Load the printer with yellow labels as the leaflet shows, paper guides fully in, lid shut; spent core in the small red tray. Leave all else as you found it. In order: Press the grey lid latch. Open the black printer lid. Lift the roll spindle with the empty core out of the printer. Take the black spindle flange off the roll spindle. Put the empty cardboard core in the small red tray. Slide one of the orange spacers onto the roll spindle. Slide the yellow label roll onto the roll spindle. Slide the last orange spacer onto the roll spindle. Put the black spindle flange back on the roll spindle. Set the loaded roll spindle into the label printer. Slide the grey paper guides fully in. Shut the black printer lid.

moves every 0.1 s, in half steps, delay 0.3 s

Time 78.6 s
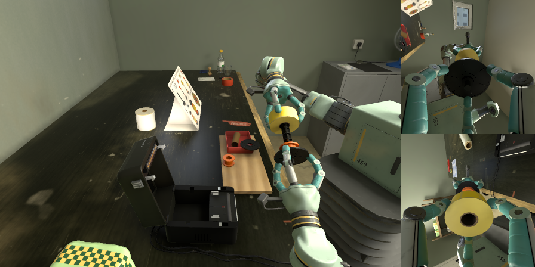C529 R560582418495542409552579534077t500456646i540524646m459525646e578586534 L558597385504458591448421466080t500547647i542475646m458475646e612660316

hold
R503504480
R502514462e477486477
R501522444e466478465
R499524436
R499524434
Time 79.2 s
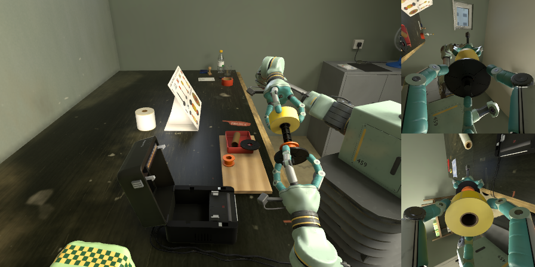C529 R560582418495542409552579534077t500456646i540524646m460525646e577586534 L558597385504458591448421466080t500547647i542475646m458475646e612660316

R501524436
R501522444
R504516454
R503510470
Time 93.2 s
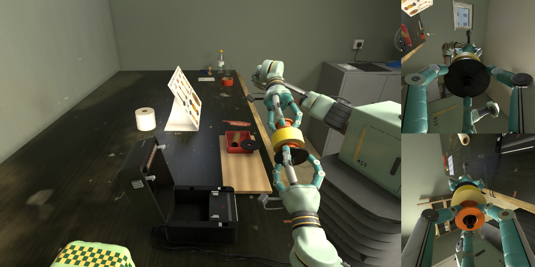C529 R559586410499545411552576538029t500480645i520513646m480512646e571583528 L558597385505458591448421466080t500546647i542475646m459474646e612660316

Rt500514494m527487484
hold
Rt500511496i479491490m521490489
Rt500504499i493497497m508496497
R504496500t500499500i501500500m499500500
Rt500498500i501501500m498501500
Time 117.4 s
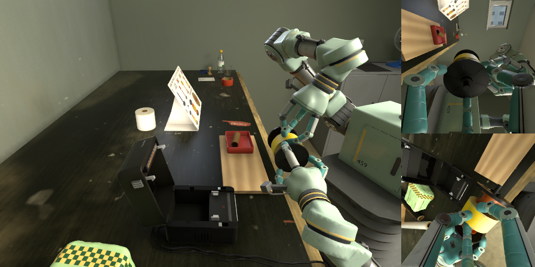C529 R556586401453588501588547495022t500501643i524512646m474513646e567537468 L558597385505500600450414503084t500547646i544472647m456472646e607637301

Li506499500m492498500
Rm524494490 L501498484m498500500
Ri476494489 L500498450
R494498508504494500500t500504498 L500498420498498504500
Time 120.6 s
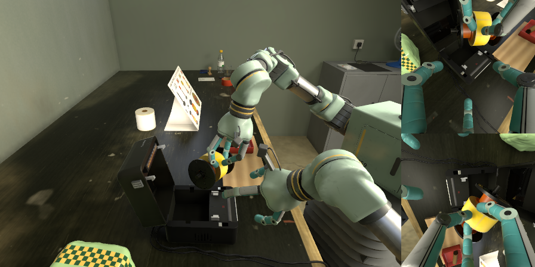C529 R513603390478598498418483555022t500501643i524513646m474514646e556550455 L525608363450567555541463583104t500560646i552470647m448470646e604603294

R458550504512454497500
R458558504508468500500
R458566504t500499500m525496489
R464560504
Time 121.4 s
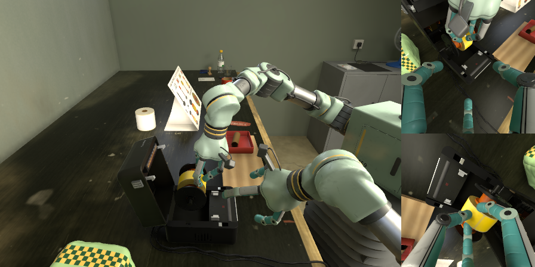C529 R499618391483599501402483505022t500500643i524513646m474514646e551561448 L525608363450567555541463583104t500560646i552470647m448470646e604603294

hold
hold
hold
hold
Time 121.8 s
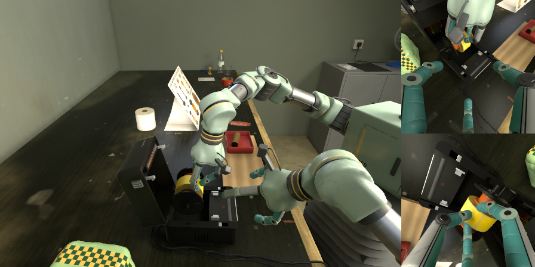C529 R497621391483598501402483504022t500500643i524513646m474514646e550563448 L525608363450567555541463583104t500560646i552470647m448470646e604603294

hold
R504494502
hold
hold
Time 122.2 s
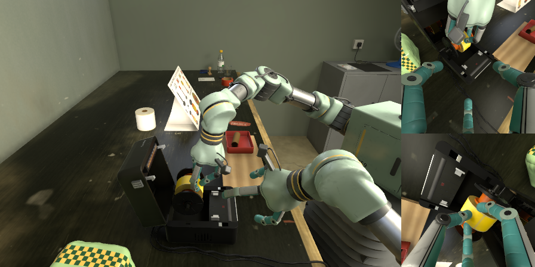C529 R497621391483598501402483504022t500500643i524513646m474514646e550563448 L525608363450567555541463583104t500560646i552470647m448470646e604603294

R504514500
R504532498
R504548496
R502550496
R502542498
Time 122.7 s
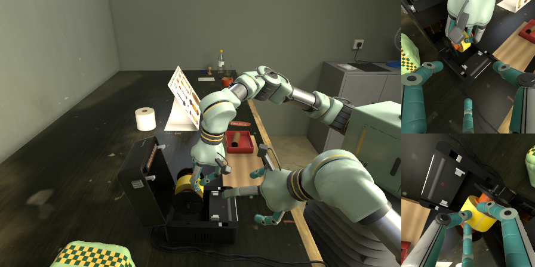C529 R497621391483598501402483504022t500500643i524513646m474514646e550563448 L525608363450567555541463583104t500560646i552470647m448470646e604603294

R502534500
R502526502
R504524502
R504522502
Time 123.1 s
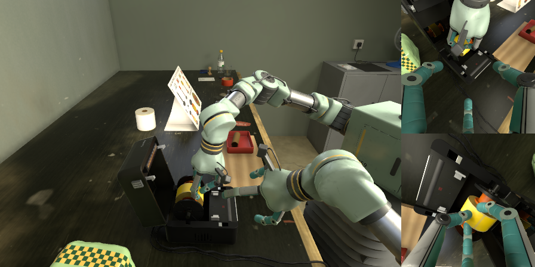C529 R497629390483599501402483504022t500500643i524513646m474514646e548567448 L525608363450567555541463583104t500560646i552470647m448470646e604603294

R504520502
R502514502
hold
hold
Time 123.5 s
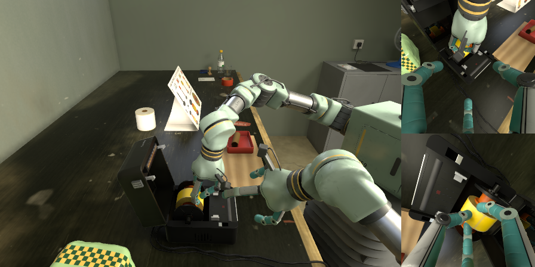C529 R498633390483598501402483504022t500500643i524513646m474514646e547570448 L525608363450567555541463583104t500560646i552470647m448470646e604603294

hold
hold
hold
R504494502t500498501i481498492m519498493
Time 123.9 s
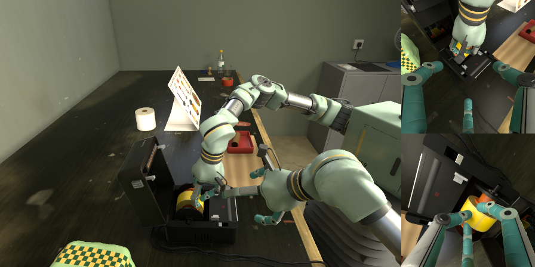C529 R497636390483598501402483504022t500500643i524513646m474514646e547571449 L525608363450567555541463583104t500560646i552470647m448470646e604603294

Rt500497502i487499495m514499495
Rt500496502i490500497m510500497
Rt500495502i493500498m507501498
Rt500496502i495501499m505501499
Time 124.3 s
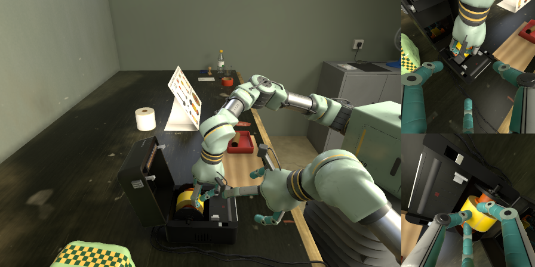C529 R497636390483598501402483504022t500500643i524513646m474514646e547571449 L525608363450567555541463583104t500560646i552470647m448470646e604603294

Ri496501499m504500499
Rt500501500i498500500m502499500
Rt500501500i499499500m501499500
R506490502t500499500m501500500
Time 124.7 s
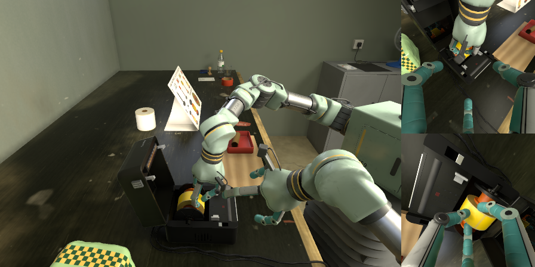C529 R498635390483598501402483504027t500496645i525514646m473515646e547571449 L525608363450567555541463583104t500560646i552470647m448470646e604603294

R510486502i499500499
R510486502
hold
Ri499500500
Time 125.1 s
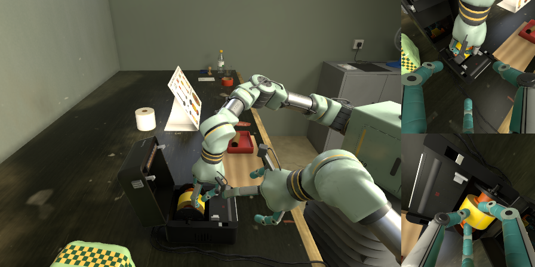C529 R498635390482598501402482504028t500496646i526514647m472515647e547571449 L525608363450567555541463583104t500560646i552470647m448470646e604603294

hold
hold
hold
hold
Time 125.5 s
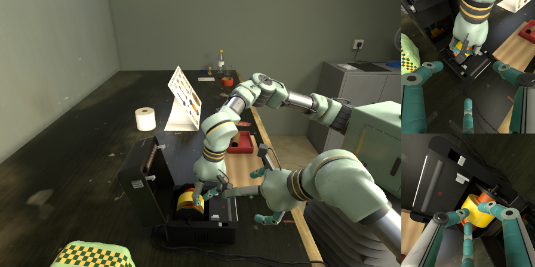C529 R499634390482598501402482504028t500494646i525515646m474515646e547570449 L525608363450567555541463583104t500560646i552470647m448470646e604603294

R502498502
hold
hold
hold
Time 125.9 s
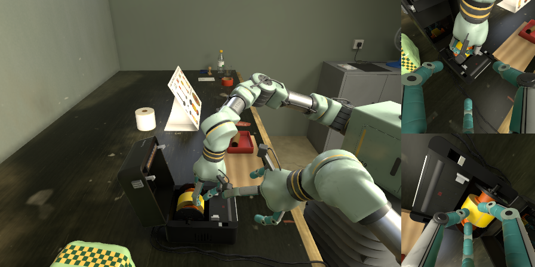C529 R499634390482598501402482504027t500494646i525514646m474515646e547570449 L525608363450567555541463583104t500560646i552470647m448470646e604603294

R520470501m499500500 Lt500503500i502499500m498499500
R536440506498502500500t500487505i508505503m492504502 L504496502t500511500i510495500m491495500
R541410524490508500500t500459508i527515505m474515504 Lt500519500i516491500m484491500
R536396548478516501500t500433502i537522502m462522501 Lt500516501i516491500m484491500
R520392581464526500500t500443496i536521497m466520498
R505390608452532500500t500466493m479512496 L496498506t500505500
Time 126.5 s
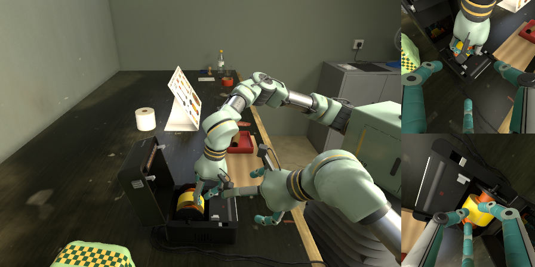C529 R500631390482598501402482504032t500491647i527516647m472516647e548568450 L525608363450567555541463583111t500564646i555468647m445468647e604603294

R492390625446536500500t500486495 L473506521
R484390625442540501500 L446516538t500501500
R471392611438542501500 L422524554
R456396592436544503500 L411528560t500499500
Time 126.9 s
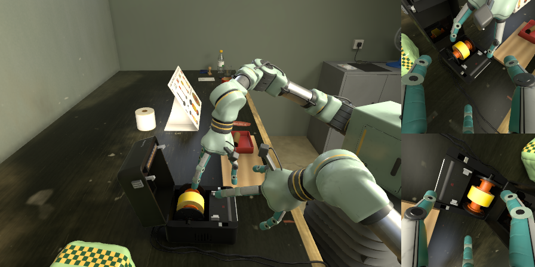C529 R504616398481598489403483517140t500423649i568539648m432539648e550560467 L526608363450567555541463583142t500581647i571459647m429459646e604603294

R435402567432546503500 L407530562
R418406544430548503500e504532552 L409530562500500502500e436512591
R403408524428550503500e493546532 L418532556
R394410511426550503500e487546515 L430536549
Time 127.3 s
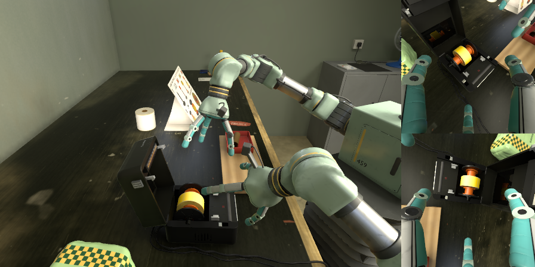C529 R500600415475590464409492541142t500418646i571541647m429541647e555562492 L516611369450567555541463583142t500582647i571459647m429459647e597603301

R388414505426552503500e480546501 L451538534
R386418501426552503500 L471542523
R382430499428550503500 L487538519
R376442496430548503500 L497532518
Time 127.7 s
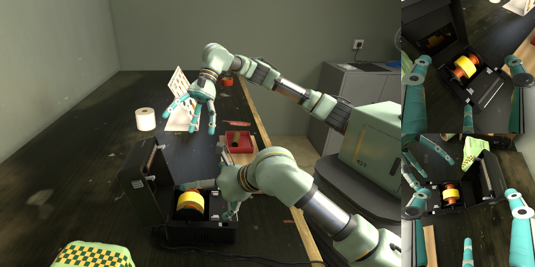C529 R486586420462572442422509562142t500417646i571541647m429541647e556568500 L503616379450567555542463583142t500582647i571459647m429459647e589604314

R366466496432546505500 L501524524
R356486496436544505500 L501516528
R348506497440542505500 L504512534
R350516497444538505500 L504508540
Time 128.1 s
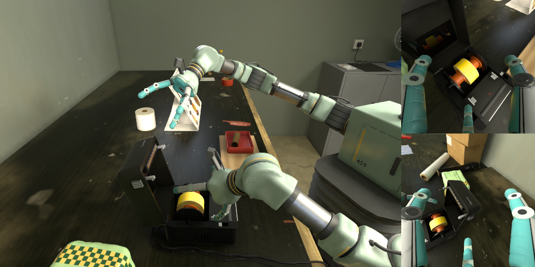C529 R468574420445548432440534572142t500417646i571541647m429541647e553574498 L499622382450567555542463583142t500582647i571459647m429459647e586608318

R388520497460528504500 L506506544
R432516499476518503500 L504506544
L506504534
hold
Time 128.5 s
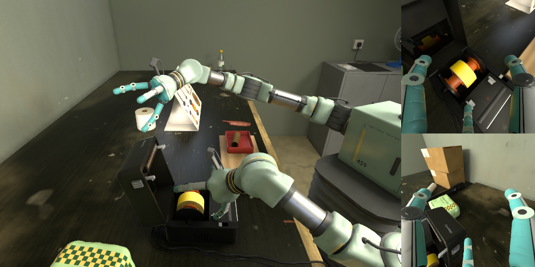C529 R445572419429525434455557569142t500417646i571541647m429541647e546582488 L499624387450567555541463583142t500582647i571459647m429459647e585609320

hold
L504498504m500503501
Lm500505501
L502498502m500506501
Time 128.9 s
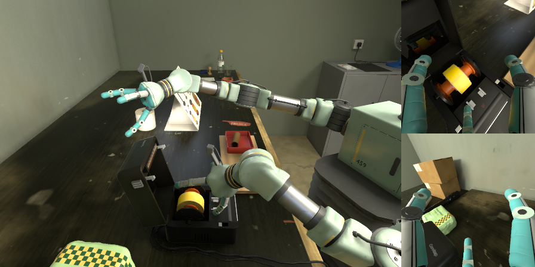C529 R435574420424517437460563566142t500417646i571541647m429541647e544586481 L499625392450567555542463583142t500582647i571459647m429457646e584609323

hold
Lm500507502
Lm501507502
Lm501508502
R510496498
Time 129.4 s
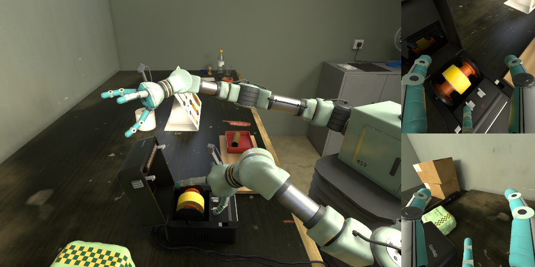C529 R435575419424517437459563566142t500417646i571541647m429541647e544586480 L499625392450567554542464583142t500582647i571459647m428456646e584609323

Lm501508502
R510494498 Lm501509502
hold
Lm502509502
Lm502509502
Lm502510502
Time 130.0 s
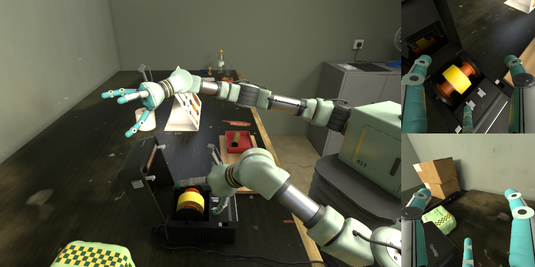C529 R436574419424517437459563566142t500417646i571541647m429541647e544586481 L499625392450567554542464583142t500582647i571459647m428457646e584609323

R508498500
L506490502
L512474497
R506502496 L518450495m502510502
R505514484 L528416495504496502500
R507526472 L530392499506492506500
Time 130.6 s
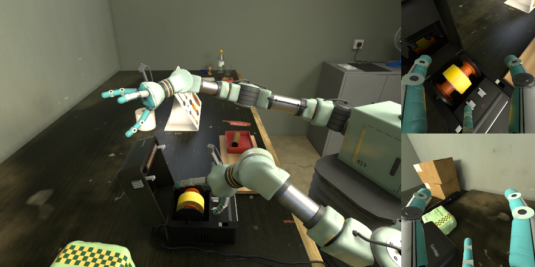C529 R436574419424517437459563566142t500417646i571541647m429541647e544585481 L499626392450567554542464583142t500582647i571459647m428458646e584609323

R506536462 L520382497513484513500m501497500e503464486
R508536460 L506384498517476521500m499493499e504480490
R512528465 L492390496521468527500m499493499
R523514473 L484392499524464533500
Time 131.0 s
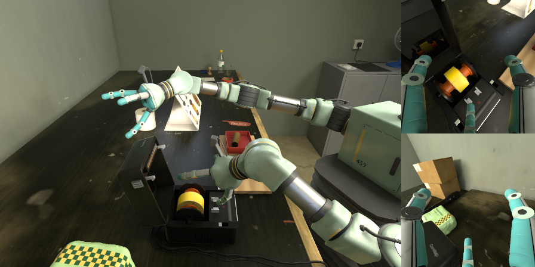C529 R436576418424517437460563566142t500417646i571541647m429541647e544586481 L502617392449566555541463583142t500582647i571459647m430467648e585604321

R535492484 L480394499526462535500
R548478488 L478394499526460537500
R556468489m496498499 L476394499528460539500
R560466489 L480406497524464535500
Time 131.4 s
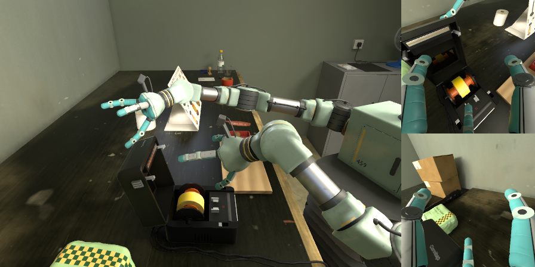C529 R436581413424517437460563566142t500417646i571541647m430542647e543589480 L501600391434555552534460585142t500582647i571459647m430460647e585601319

R562466491498500498500m495498498 L486432499517476525500
R562468491m494497498e518470537
R564470491 L500482498
R564472491m495496499
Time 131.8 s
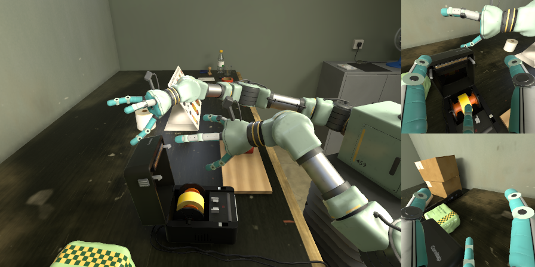C529 R443578412424517437459562567142t500417646i571541647m432543647e545586486 L496584391416534543525454585142t500582647i571459647m430460647e585601321

R564476491
R564476493
R564480497
R564482497
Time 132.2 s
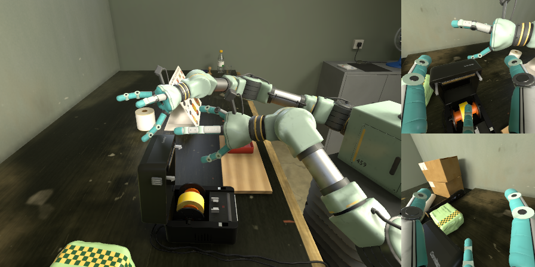C529 R451574411424517437459563566142t500417646i571541647m428541646e548581493 L495580391412528539523452585142t500582647i571459647m430460647e584601322

R564486497m500501501
R564488497m502501501
R566490495m503501501
R558492497m502501500
